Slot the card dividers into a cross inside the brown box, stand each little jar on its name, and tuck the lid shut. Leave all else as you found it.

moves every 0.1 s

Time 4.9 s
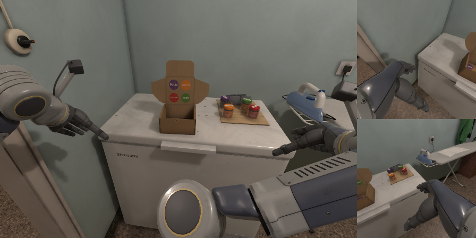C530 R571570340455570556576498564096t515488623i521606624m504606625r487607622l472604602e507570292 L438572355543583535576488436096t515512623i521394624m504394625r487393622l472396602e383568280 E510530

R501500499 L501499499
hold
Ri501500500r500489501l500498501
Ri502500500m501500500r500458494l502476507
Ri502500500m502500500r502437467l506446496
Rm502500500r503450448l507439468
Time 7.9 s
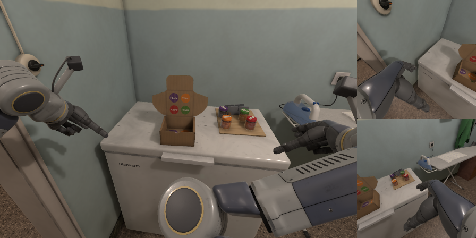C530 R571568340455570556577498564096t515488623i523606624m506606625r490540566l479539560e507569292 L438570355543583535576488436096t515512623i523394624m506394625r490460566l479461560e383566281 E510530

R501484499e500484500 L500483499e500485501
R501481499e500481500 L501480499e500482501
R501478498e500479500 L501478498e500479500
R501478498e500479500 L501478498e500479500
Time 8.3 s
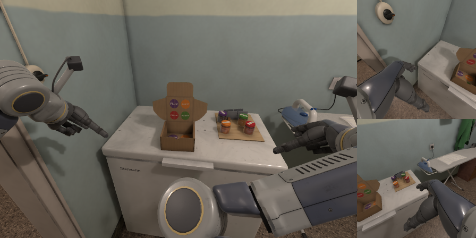C530 R571568340455570556576498564096t515488623i523606624m506606625r490540566l479539560e507569292 L438571355543583535576488436096t515512623i523394624m506394625r490460566l479461560e383567281 E510530

R501480499e500481500 L501479498e500480501
R501480499e500480500 L501479499e500480501
R501479499e500479500 L501478499e500479501
R501478498e500479500 L501478499e500478500
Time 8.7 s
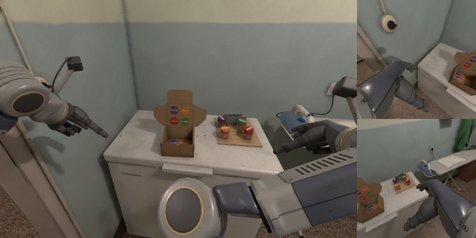C530 R571568340455570556576498564096t515488623i523606624m506606625r490540566l479539560e507569292 L438571355543583535576488436096t515512623i523394624m506394625r490460566l479461560e383567281 E510530

R501477498e500479500 L501477498e500478500
R501480498e500481500 L501479498e500481501
R501480499e500481500 L501480499e500481501
R501478499e500479500 L501478499e500479501
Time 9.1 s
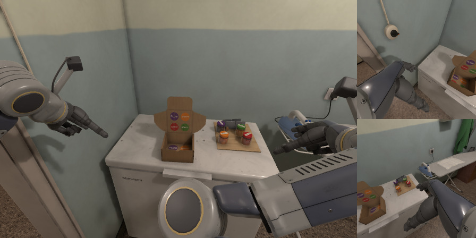C530 R571568340455570556576498564096t515488623i523606624m506606625r490540566l479539560e507570292 L438571355543583535576488436096t515512623i523394624m506394625r490460566l479461560e383567281 E510530

R501477499e500477500 L501476499e500477501
R501478498e499478500 L501477498e500478500
R501480498e499480499 L501480498e500480500
R501483499e499483499 L501483498e500483500
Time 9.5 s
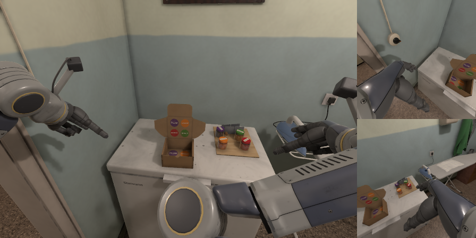C530 R571569340455570556576498564096t515488623i523606624m506606625r490540566l479539560e507569292 L438571355543583535576488436096t515512623i523394624m506394625r490460566l479461560e383567281 E510530

R501487499e499486499 L501487499e500486500
R501492499e499491499 L501491499e500490500
hold
hold
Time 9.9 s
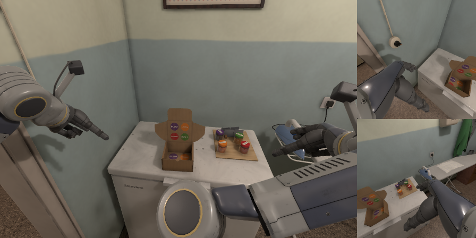C530 R571570340455570556576498564096t515488623i523606624m506606625r490540566l479539560e507570292 L438573355543583535576488436096t515512623i523394624m506394625r490460566l479461560e383568280 E510530

R501499498
hold
hold
hold
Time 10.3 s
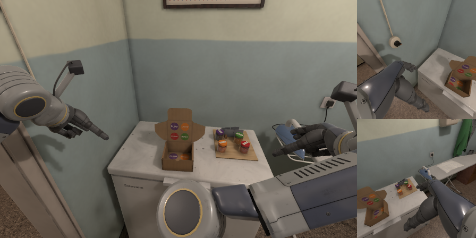C530 R571570340455570556576498564096t515488623i523606624m506606625r490540566l479539560e507570292 L438572355543583535576488436096t515512623i523394624m506394625r490460566l479461560e383568280 E510530

B504496503
B510489508
B517482514
B523476519
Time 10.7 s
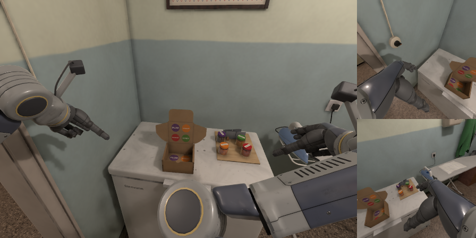C529 R572570340455570556577497564096t515488623i523606624m506606625r490540566l479539560e508570292 L439572355543583536576488436096t515512623i523394624m506394625r490460566l479461560e384568282 E510530

B529470524
B535465528
B539461531
B542458534
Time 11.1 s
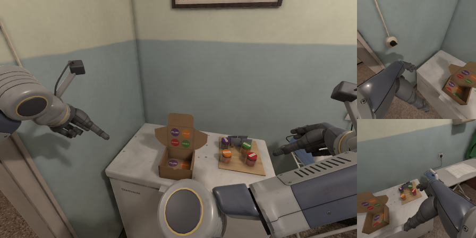C530 R571570340455570556577498564096t515488623i523606624m506606625r490540566l479539560e506570290 L438572355543583535576488436096t515512623i523394624m506394625r490460566l479461560e381568281 E510530

B545456536
B547454537
B548453538
B547453538
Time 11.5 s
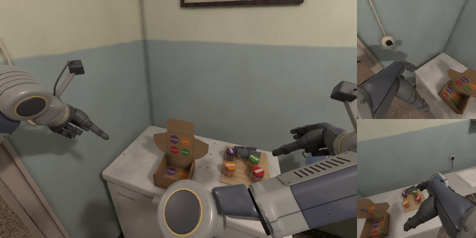C530 R571570340455570556577498564096t515488623i523606624m506606625r490540566l479539560e505570290 L438572355543583535576488436096t515512623i523394624m506394625r490460566l479461560e381568280 E510530

B546454537
B544456536
B541459533
B536463529
